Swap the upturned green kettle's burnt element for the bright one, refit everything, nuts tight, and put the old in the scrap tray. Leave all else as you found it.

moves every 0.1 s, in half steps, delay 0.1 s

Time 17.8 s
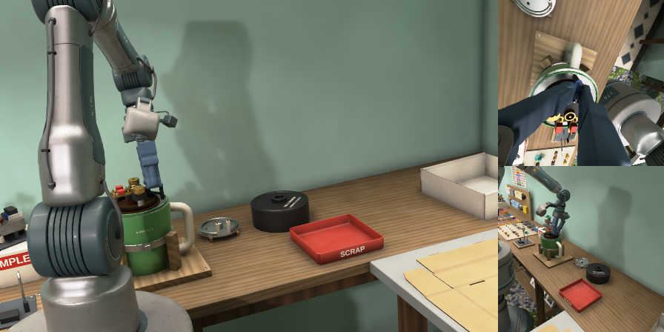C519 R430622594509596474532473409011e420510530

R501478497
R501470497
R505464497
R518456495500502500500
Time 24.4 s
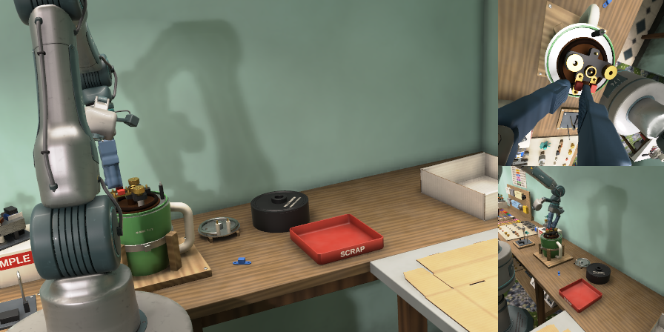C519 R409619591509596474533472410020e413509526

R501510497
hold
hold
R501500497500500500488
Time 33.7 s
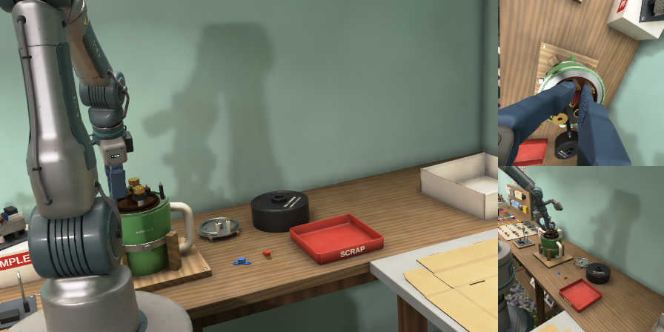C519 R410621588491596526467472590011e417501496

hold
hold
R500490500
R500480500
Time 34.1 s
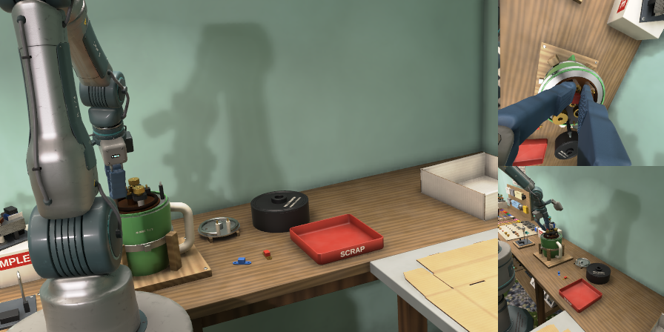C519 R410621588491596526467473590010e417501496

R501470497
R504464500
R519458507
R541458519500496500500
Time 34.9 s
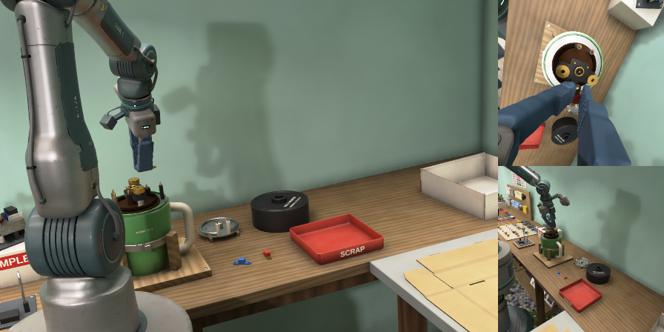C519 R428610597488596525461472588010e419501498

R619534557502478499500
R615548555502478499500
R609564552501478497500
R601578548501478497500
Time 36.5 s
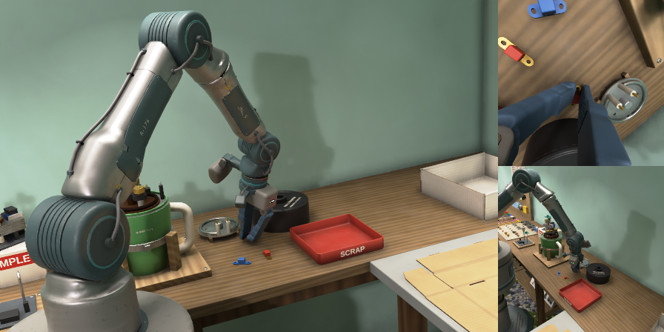C519 R477670621479596518427473563010e458537554

R499508498
R499504498
hold
hold
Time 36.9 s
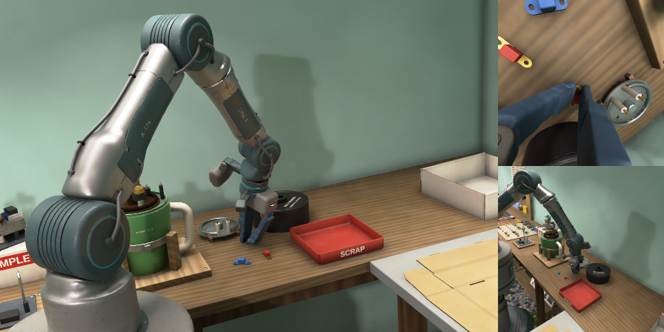C519 R477672622479596518427473563010e458538555

R496498498500500500510
R497498499500500500509
R497498499
hold
R501492497
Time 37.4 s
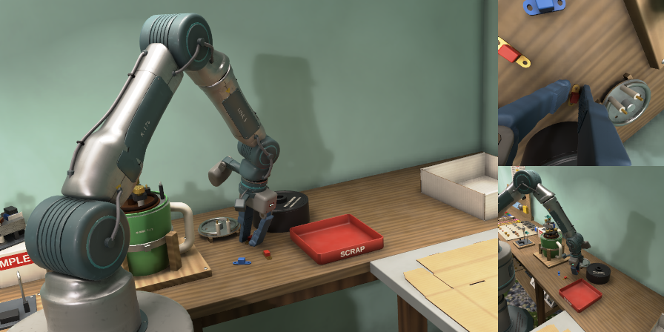C519 R477671622480596518427473563019e458538555

R501478494
R501458494500498500512
R500444496500496500500
R493424497500494496500
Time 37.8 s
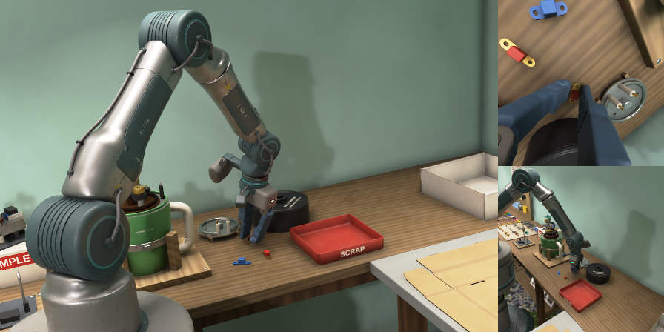C519 R478667621479596518427473562020e458536553

R485400495498490494500
R473378491496484490500
R460372485495480489500
R442374482495476489500
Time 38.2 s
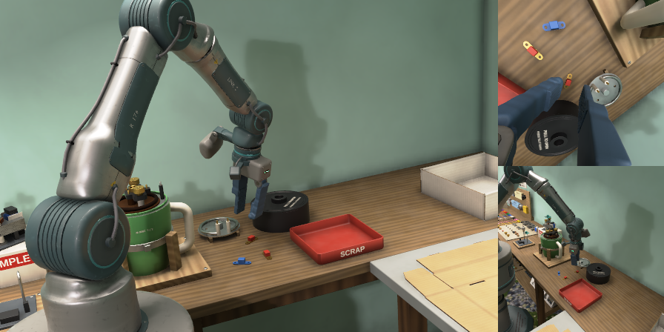C519 R475648620482597516421476557032e450525545

R425382479494474487500
R407396473494474487500
R394412470493474488500
R383428468493474488500
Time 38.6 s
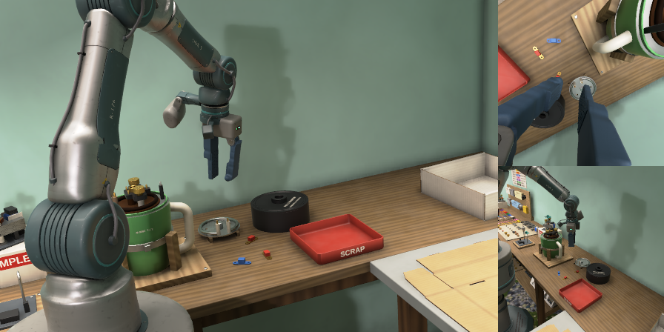C519 R460624616490599510411486543032e436513532

R374442466491474489500
R371460463492476491500
R369478464493480493500
R383496468494486494500
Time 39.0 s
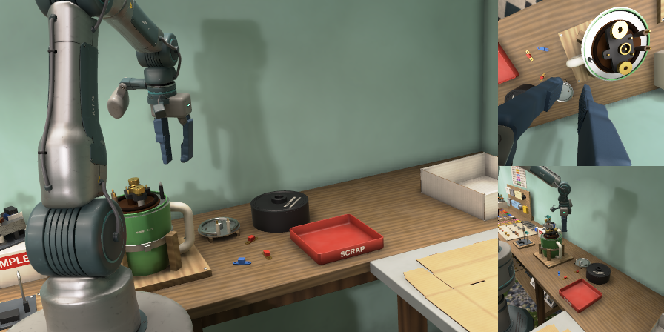C519 R435611609497600504404497526032e423507522

R407512473494490499500
R442520482497494502500
R474522493
R493516497
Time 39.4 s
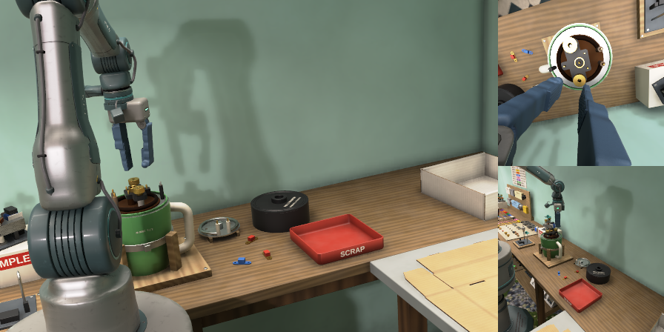C519 R416613604501600500402501519032e417506519

hold
R501500497500500500500
hold
hold
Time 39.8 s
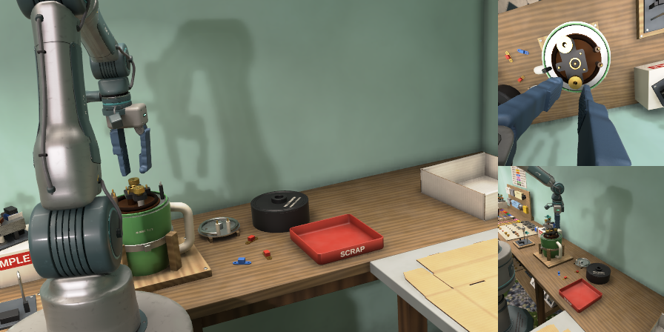C519 R415615603500600500402500518032e417506520

R501506497
R501516497
R501522497
R501520497
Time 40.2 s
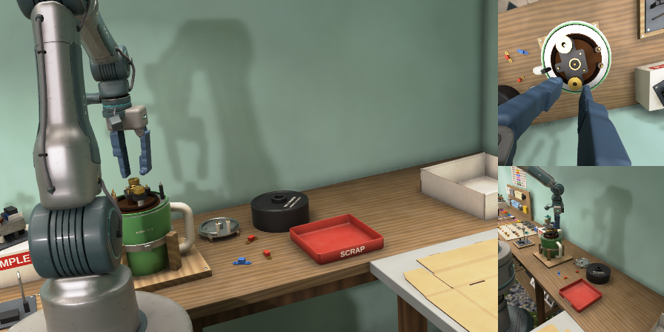C519 R415617603500600500402500518032e417506520

R503516498
R503510498
R503504498
hold
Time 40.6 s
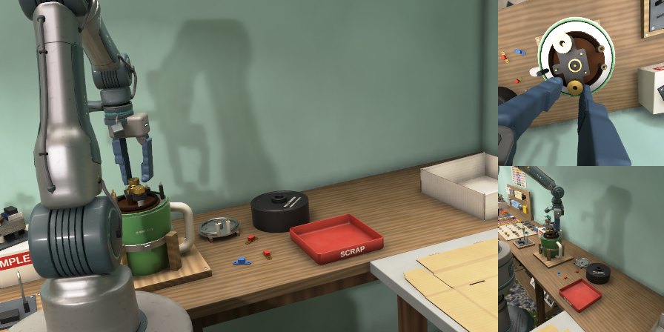C519 R415621603500600500402500518032e417507522

hold
R501498497500500500468
hold
hold
hold
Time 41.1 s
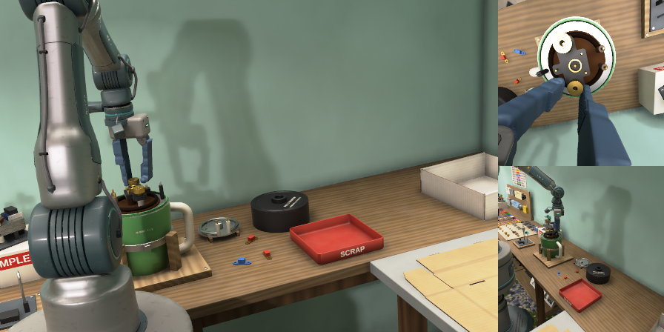C519 R415621603500600500402500518023e417507522

hold
hold
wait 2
R498498497502488499500
R497498495502470499500
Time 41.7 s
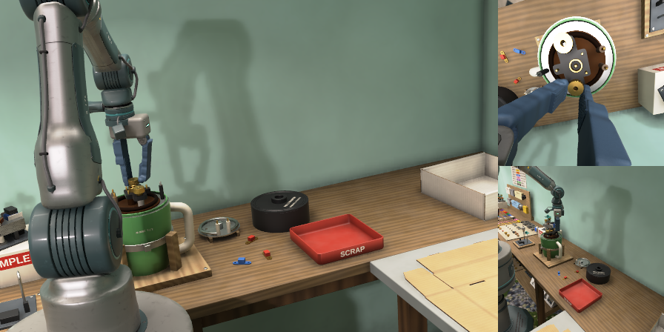C519 R415621603500600500402500518022e417507522

R495498492500446500500
R494498490497424499500
R494498487497412499500
R496498486500414500500
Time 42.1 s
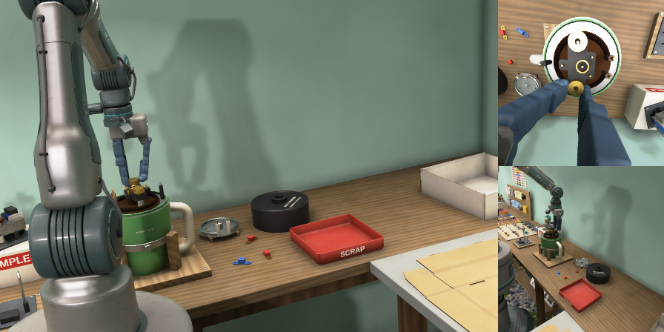C519 R414621602500600501402500481022e417507521

R498498489500444500500
hold
hold
hold
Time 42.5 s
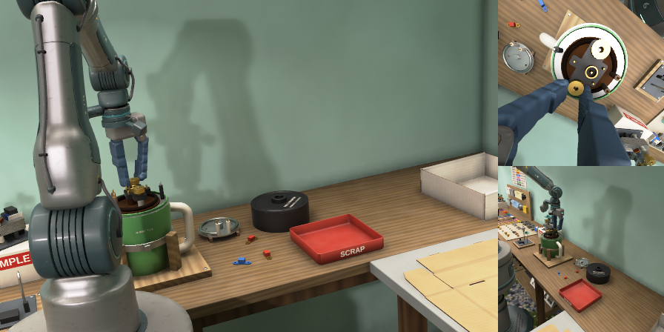C519 R414621601500600500418500443022e417506520

R501498497500500500510
R500498496
hold
hold
R499490498
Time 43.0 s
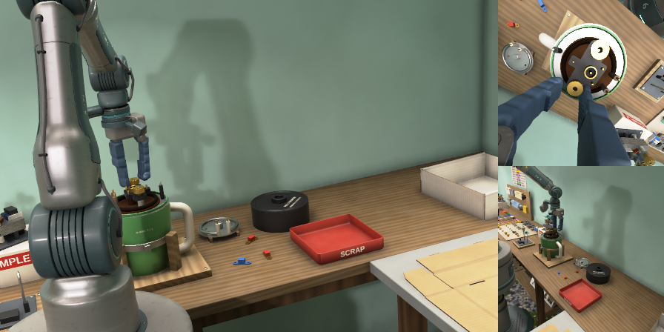C519 R414621601500600500418500443032e417506520

R499476498
R499468498
R502472499
R502482499500522500500
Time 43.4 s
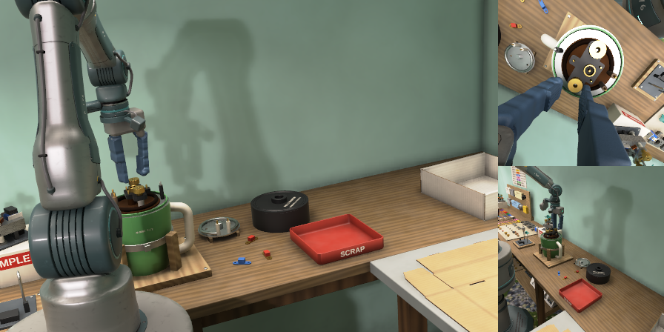C519 R414617601500600500418500443032e417505518

R503492498501562502500
R505498497502590503500
R507498496502600503500
R507498496504602502500
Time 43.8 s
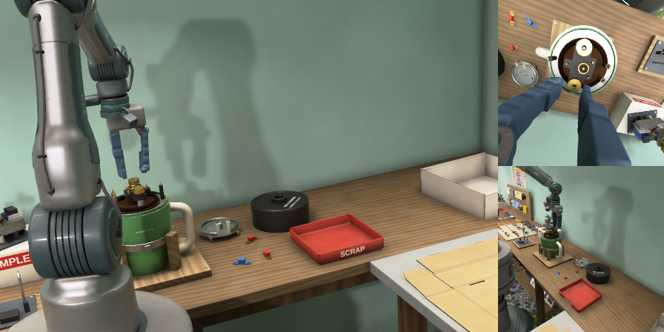C519 R414616601499600501403499478032e417505517

R507498496506602501500
R507498496506600501500
R508498497506600501500
R506498498506602498500
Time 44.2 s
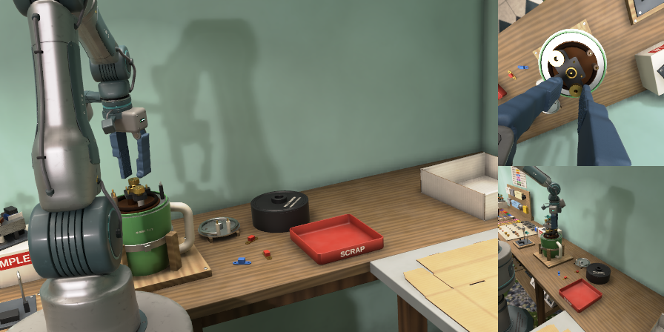C519 R416616600499600505413497549032e417504514

R505498497505602497500
R507498496505600497500
R508498495505600497500
R508496495504602495500
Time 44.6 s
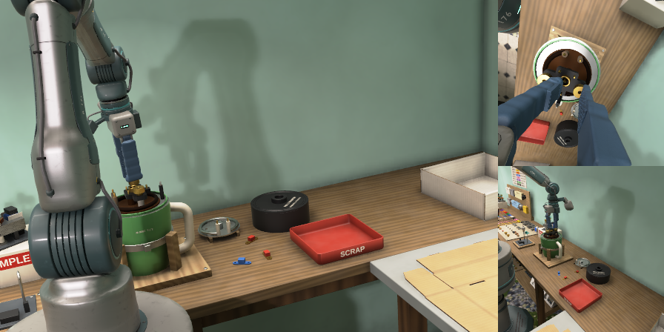C519 R417616600504600507469495595032e417504513

R508496495504602495500
R507498496503600493500
R507498493501600494500
R508498495501602494500
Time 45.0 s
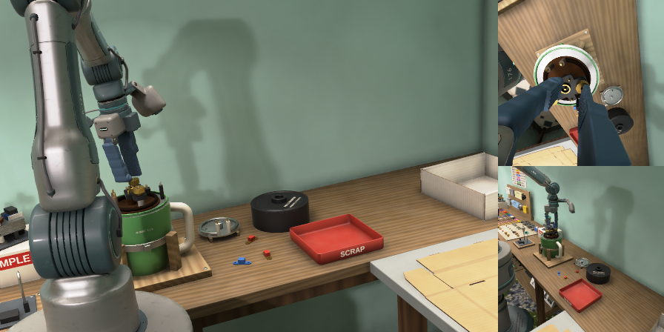C519 R419615599511599504541492591032e416504515

R507498493501602494500
R506502494500578496500
R502508496498540497500
R501510497
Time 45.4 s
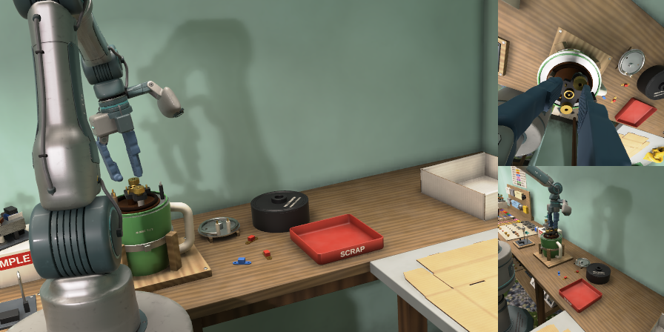C519 R420616599514599495589490545032e416506519

R501508497
R501508497
hold
hold
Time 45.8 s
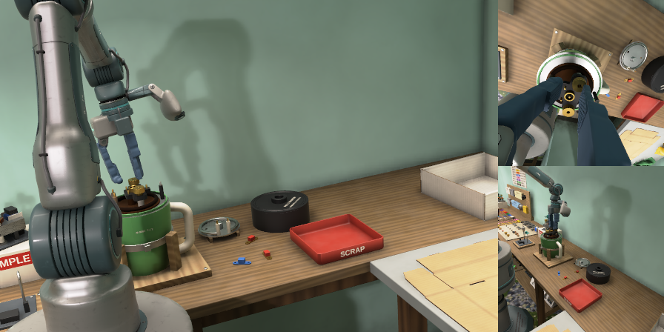C519 R420617599514599494591489540032e416506520

R492506498
R483508499
R480508491
R484508482
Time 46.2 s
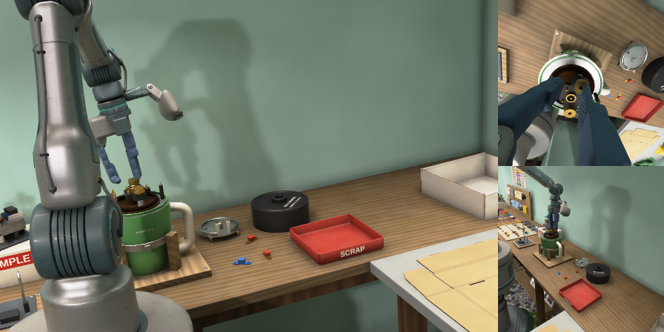C519 R418617599515599494591489540032e415506521

R495508473
R505508471
R517508478
R524508490
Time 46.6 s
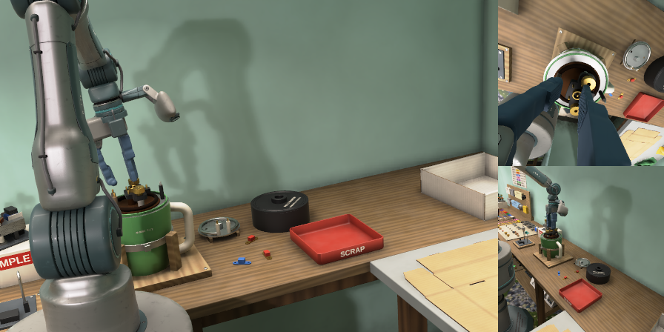C519 R418617595514599495591489540032e415505517

R524508504
R518508514
R506508520
R494508520
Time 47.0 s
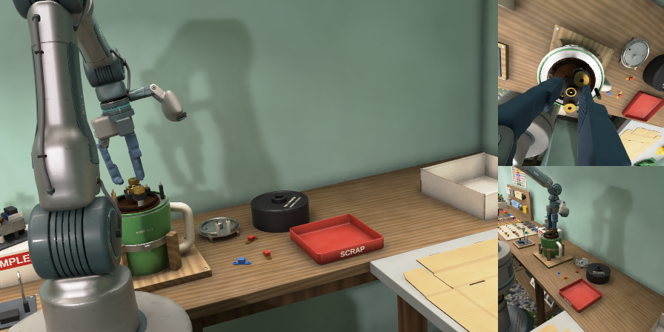C519 R421617597514599494591490540032e416506518

R483508511
R478508502
R479508489
R482508478
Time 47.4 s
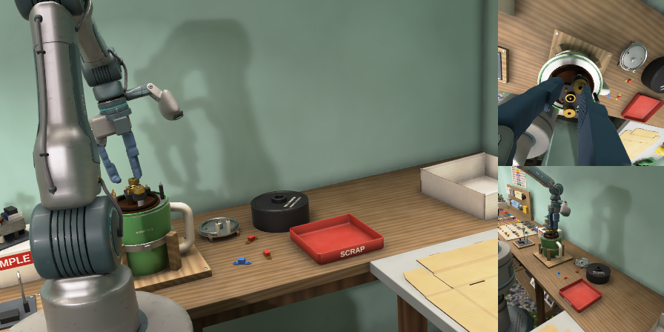C519 R419617599515599494591489540032e415506521

R494508471
R504508469
R518508479
R524508490
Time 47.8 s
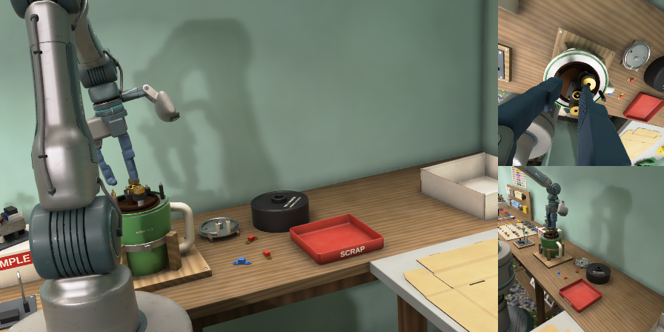C519 R418617595514599495591489540032e415505517

R524508504
R518508514
R506508520
R494508520
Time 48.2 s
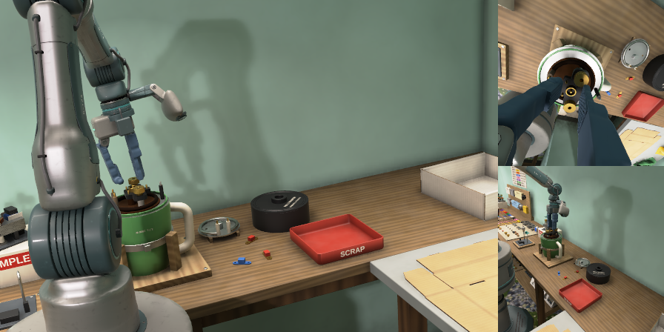C519 R421617597514599494591490540032e416506518

R483508511
R478508502
R478508488
R483508477
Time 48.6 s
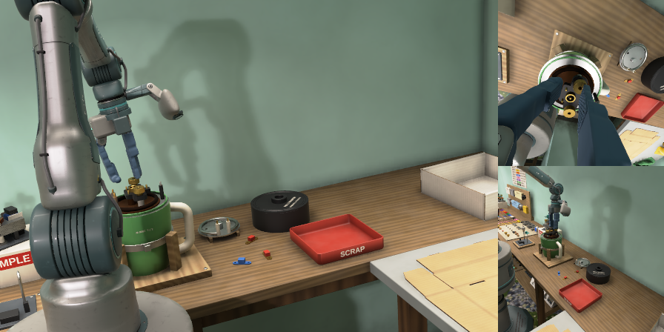C519 R418617599515599494591489540032e415506521

R494508471
R507508470
R518508479
R525508491
